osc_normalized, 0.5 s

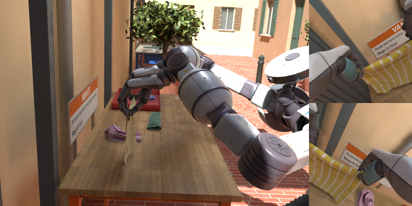R 831 -59 1126, 31 0 -95, 95 -1 31, 0, tips 22 52 151, 29 71 154, 6 72 153. L 833 175 1129, 31 1 -95, -95 1 -31, 0, tips 22 -51 152, 30 -71 154, 6 -69 153. Base. Camera 758 1289 1459, -1 -97 -26, -100 0 4

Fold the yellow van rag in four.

[-0.004, 0.003, 0.004, 0.000, 0.000, 0.000, 1.00, 0.000, 0.000, 0.000, 0.000, 0.000, 0.000, 0.000, 0.000, 0.000, -0.005, 0.003, 0.006, 0.000, 0.000, 0.000, 1.00, 0.000, 0.000, 0.000, 0.000, 0.000, 0.000, 0.000, 0.000, 0.000, 0.000, 0.000, 0.000]
